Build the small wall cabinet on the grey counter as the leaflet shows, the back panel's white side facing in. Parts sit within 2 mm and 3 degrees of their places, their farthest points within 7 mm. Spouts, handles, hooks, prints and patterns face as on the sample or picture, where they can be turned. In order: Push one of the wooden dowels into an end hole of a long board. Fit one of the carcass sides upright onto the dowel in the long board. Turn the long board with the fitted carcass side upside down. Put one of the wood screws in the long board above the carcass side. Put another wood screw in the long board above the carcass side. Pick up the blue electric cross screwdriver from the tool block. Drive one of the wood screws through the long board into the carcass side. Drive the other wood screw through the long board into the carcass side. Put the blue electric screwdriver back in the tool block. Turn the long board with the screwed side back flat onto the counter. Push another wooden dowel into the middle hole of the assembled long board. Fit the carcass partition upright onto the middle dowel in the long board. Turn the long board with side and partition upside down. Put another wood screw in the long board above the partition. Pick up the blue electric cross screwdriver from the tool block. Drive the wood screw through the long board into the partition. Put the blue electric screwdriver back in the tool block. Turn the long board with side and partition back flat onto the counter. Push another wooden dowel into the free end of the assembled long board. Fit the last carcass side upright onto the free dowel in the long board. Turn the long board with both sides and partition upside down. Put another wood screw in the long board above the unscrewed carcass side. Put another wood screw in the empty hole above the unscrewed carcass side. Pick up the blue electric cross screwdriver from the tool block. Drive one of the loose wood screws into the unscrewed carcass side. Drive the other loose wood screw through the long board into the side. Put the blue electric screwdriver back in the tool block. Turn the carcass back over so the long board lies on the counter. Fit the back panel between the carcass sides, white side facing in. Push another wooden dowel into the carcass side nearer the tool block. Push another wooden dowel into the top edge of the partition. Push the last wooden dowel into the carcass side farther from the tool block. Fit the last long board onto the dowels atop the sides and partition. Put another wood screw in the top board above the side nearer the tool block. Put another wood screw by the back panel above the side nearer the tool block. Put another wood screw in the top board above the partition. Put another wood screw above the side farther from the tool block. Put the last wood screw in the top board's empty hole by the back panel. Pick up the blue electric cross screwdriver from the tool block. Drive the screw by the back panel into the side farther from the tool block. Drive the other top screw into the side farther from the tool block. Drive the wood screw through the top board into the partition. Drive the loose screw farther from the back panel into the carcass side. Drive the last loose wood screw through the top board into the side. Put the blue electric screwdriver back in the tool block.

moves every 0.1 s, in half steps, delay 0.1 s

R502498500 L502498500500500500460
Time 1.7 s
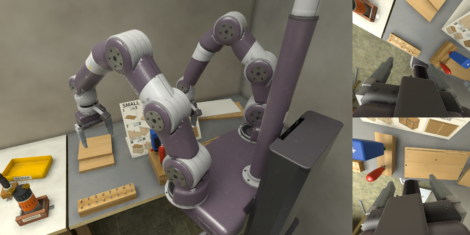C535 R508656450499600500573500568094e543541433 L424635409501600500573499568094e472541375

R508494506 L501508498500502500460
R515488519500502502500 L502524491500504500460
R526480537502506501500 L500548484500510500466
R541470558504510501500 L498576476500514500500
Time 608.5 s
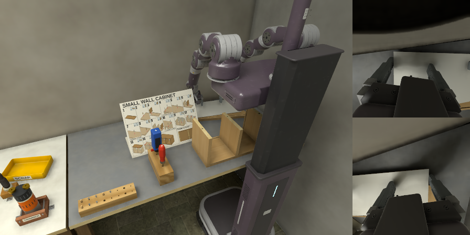C535 R588707601494600499596506528092e608597560 L530709586513593535598484508092e531600525

R493480496498498509500 L510484498503504495500
R493472496499498511500 L510474498504506491500
R493462496499498513500 L509464496503506489500
R494456493497498513500 L509458494503508487500
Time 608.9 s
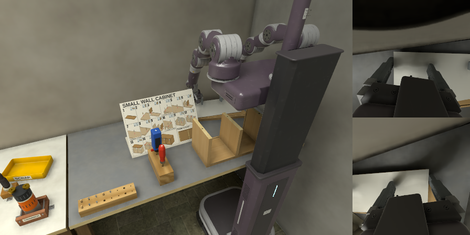C535 R588704601491600498596509528092e609593561 L530707586515592536598481508092e530597524

R494448493496498516500 L508450492502508485500
R496442493496498516500 L508444492502508485500
R496436491496498516500 L510438489503508487500
R497432488495498514500 L511434487503508487500
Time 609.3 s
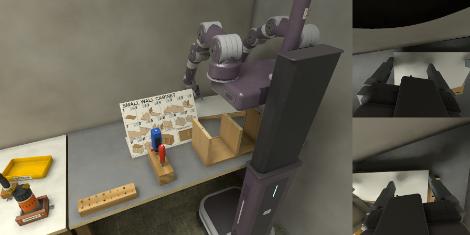C535 R589694601482598497594518528091e611581564 L530697585523590537596474504091e527589523

R498430484 L513432484501506489500
R497430480498498507500 L514432480
R498432476 L513434478500504494500
R499436471 L515436476
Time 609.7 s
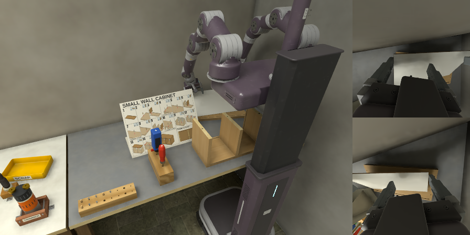C535 R589680598477597496593524528091e613566564 L531683582528588538595469502091e526575520

R500442467 L515442471
R501448465 L516448467
R502458460 L517456463
R502466458 L517466463
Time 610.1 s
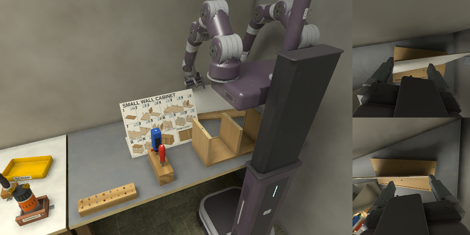C535 R590668592476597496593524528091e614552561 L532670577529588538595468502091e527562516

R501468465 L515468469
R499466473 L515468478
R498468482 L511468487
R496470491 L509468496
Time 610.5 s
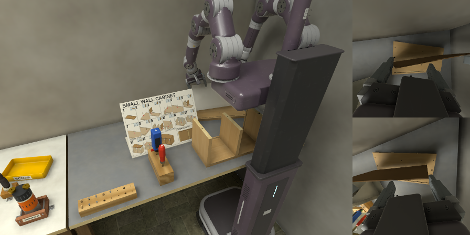C535 R592661586476597496593524528091e615544558 L533664570529588538595468502091e528555511

R495478495e501490496 L508476500e496478509
R495488495 L510488499
R495494495 L510494498
hold
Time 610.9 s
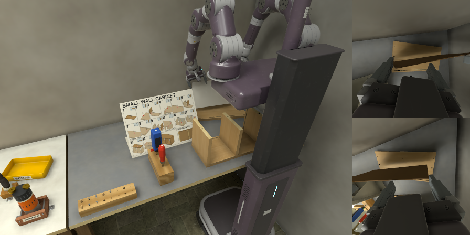C535 R592656585476597495593524528092e615540556 L533659570529588538595468502091e528550511

hold
hold
R492492502 L507492502501500496500
R488486511499494504500 L506486507501496496500
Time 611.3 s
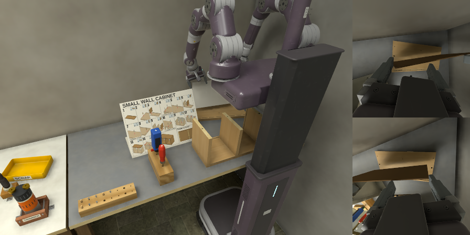C535 R592656586476597495593524528091e615540556 L533659570529588537595468502091e528550511

R484476525499488504500 L505476511501492498500
R478468536499484502500 L506468515501488498500
R477466539499484502500 L506464515501486496500
R477466539499484504500 L506464515503488495500
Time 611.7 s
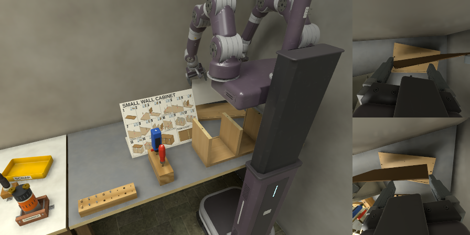C535 R589651593477597493590524536092e615539558 L532654572525588539595469510091e529546511

R480474528499488504500 L506470515503490495500
R485484516499492502500 L509480510
R489490505 L510488506503498495500
L509494504503500495500
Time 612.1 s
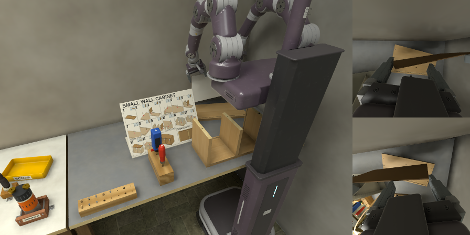C535 R587646600478597492588524542092e614540559 L532649574522588541594469516091e530541511

L509496502
hold
R494500491497498505500
B497500500
B488499500
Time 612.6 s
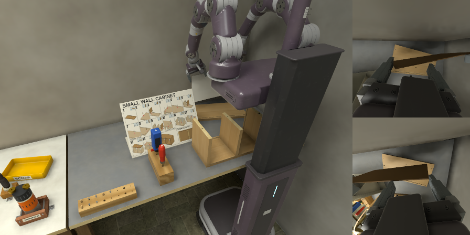C535 R587646600478597492587524542092e614540559 L532649574522588541594469517091e530541511

B475498500
B463497500
B452497500
L515490492 B445496500
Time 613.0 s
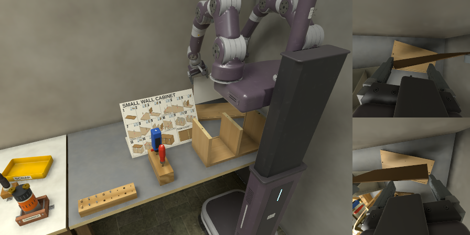C535 R591647592478597491587524542092e618539550 L536650567522589541594469517091e535541501

B439496500
B436495500
B439496500
B442496500
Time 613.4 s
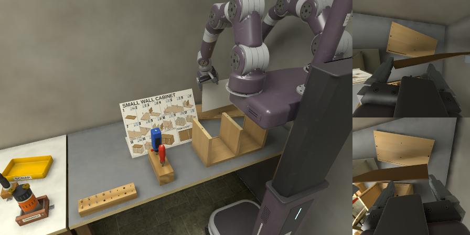C535 R603646567477597492587524542092e629539527 L548649541522588542594469517091e546541479

B450496500
B458497500
B468498500
B481499500
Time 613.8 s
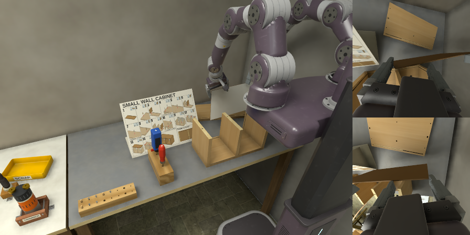C535 R613646546477597492587524542092e639540507 L557649521522588542594469516091e555541459

hold
hold
B500500500
R490504494 L507502504
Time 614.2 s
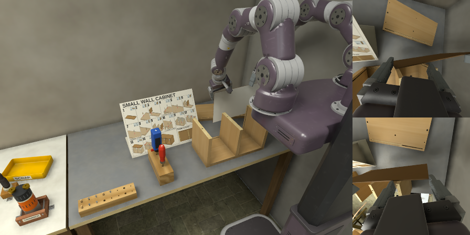C535 R614646542477597492587524542092e641540503 L559649517522588542594469516091e557541454

R491508482 L508506492
R490520476 L506516484503500495500
R485536475499496502500 L502534483
R484544477 L499544488
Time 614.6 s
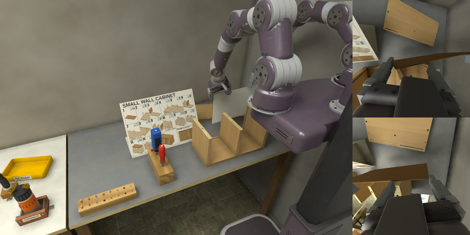C535 R614649542477597492587524542092e640541503 L559652516522588541594469517091e557543453

R487536483 L502534493
R491520488 L507514496
L510502498
hold
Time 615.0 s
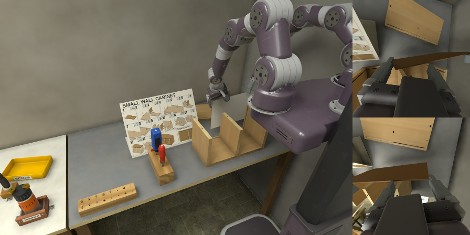C535 R612656540478597491587524543092e639546503 L557659514522588541593469517091e556550453

R495498489
hold
hold
R494504491497500503500 L509502504
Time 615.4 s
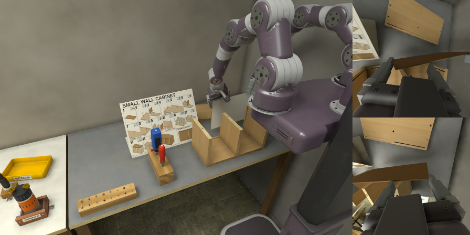C535 R612656539478597492587524543092e639546503 L557659513522588541593469517091e556550453

R495510489 L509508504503504495500
R499518486499504502500 L510516506503506495500
R499524482499506502500 L510524506505508495500
R499528482499506502500 L508528506504508493500
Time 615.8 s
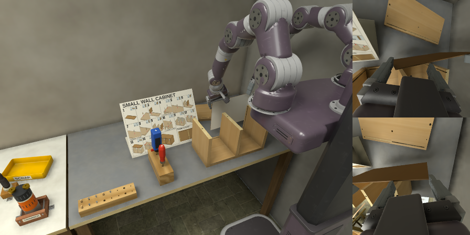C535 R613659539478597492588523542092e639548503 L557662513523588541594469516091e556552453

R498528484498506500500 L508530506502508493500
R496526484498504500500 L510528506503508495500
R497524486499502502500 L509524504505506495500
R499522486 L511518501
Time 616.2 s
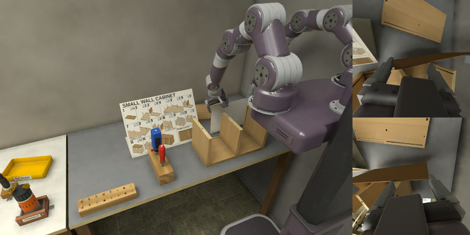C535 R613665537479598493590522537092e638552504 L557669514526588540594468511092e554559455

R498516484 L512514497502504493500
R499508482497500505500 L513506493504504491500
R500502477498500507500 L515500486503504489500
R503502470496500507500 L518496481505504488500
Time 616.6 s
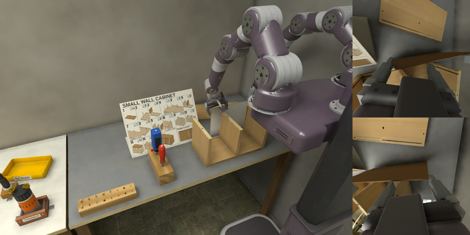C535 R614668535479597494590522536091e638554504 L557673514528587541593465509091e553563455

R504502468494498508500 L517496479505504486500
R504502468496498509500 L518498481503506487500
R504502468496498509500 L518498481503506489500
R504504468 L518500481503504489500
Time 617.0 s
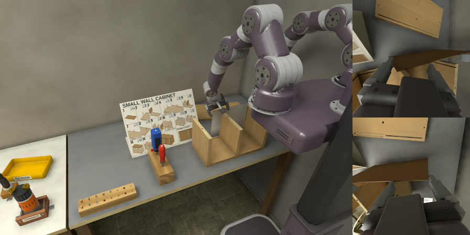C535 R616668531476597493590525536092e640552503 L559672509534585541592460507091e552563452

R501504473 L517500485
R501502481495500505500 L514500488
R501496489 L508498492502502493500
R505492495497498505500 L500492492
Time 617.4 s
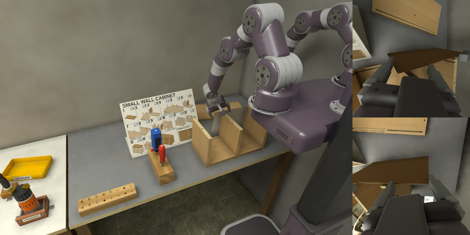C535 R618669526474596492589527536091e642552502 L560672506536583542591458505091e552563450

R510486499 L494486491
R513484501 L490484492
R510484499 L492484494
R506490499 L497490497
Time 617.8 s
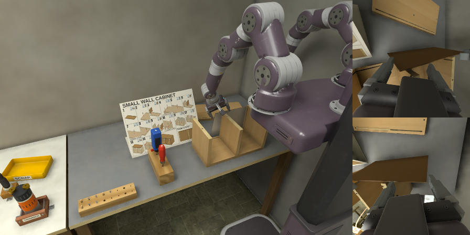C535 R620667527472596491589529536090e644550502 L559670505538582542590456505090e550562449

L499496496
hold
hold
R502492500 L499490496
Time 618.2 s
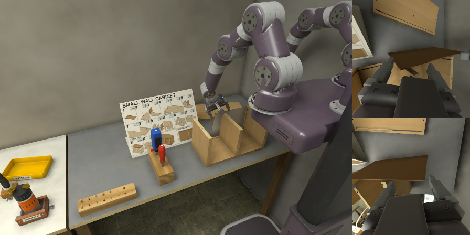C535 R620666527472596491589529536090e644550502 L558669504539582542589456504090e550561449

R504484499 L497482495
R503474497 L491468488498500500500
R503468497 L484456479494498501500
R504466499 L468446465487492505500
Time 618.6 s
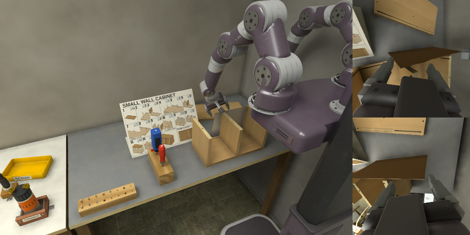C535 R621663527472596491589529536090e645547501 L557665503539582542590456505090e550558447

R506466500 L454442450480486509500
R504472501 L440438433470480514500
R503482497 L432438420463474518500
L427438415460472520500
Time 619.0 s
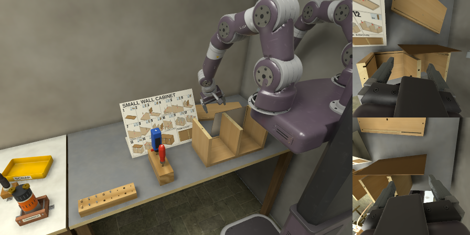C535 R622656527472596491589529536090e646541500 L547653493529590533591463520090e548541444

R500496500 L423438414460470522500
R500498500 L429444421464472521500
L439450429470476520500
L455462445478482518500
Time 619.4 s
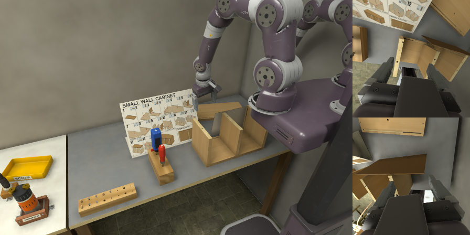C535 R622655527472596491589529536090e646540500 L531641476510599512588486546090e544522442

L470476464485488512500
L485488483491494506500
L496494493
hold
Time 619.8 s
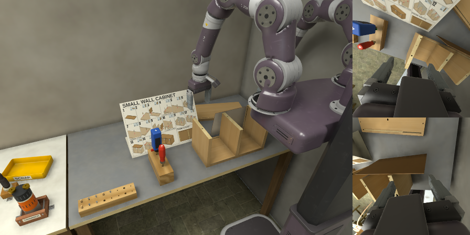C535 R622655527472596491589529536090e646540500 L524635468501600501583499555090e544516440

hold
hold
hold
B496502500
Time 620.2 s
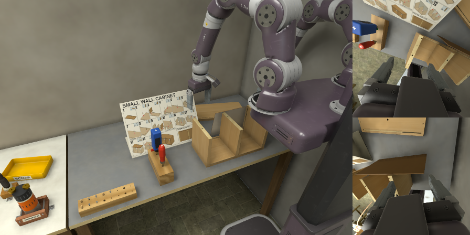C535 R622655527472596491589529536090e646540500 L524635468500600500583500555090e544516440

B485507500
B471512500
B462516500
B461517500
